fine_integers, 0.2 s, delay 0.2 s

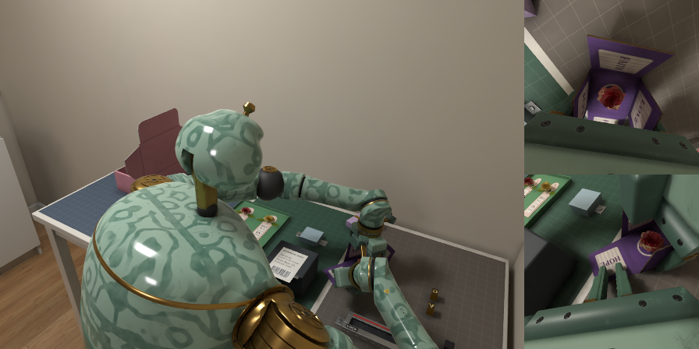R 496 -27 17, 32 63 -71, 89 -46 0, 15. L 582 -26 12, 0 0 -100, -31 -95 1, 81. Base. Camera -163 -506 779, 53 69 -49, 80 -61 1
49621,-2716,1667,-22059,-13470,-9107,1521,58153,-2570,1233,30971,-4976,-60,8098,0,0,0

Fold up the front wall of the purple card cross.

49521,-2559,2026,-22202,-13462,-8849,1527,58148,-2698,974,30852,-4957,-114,7650,-2,-8,-2
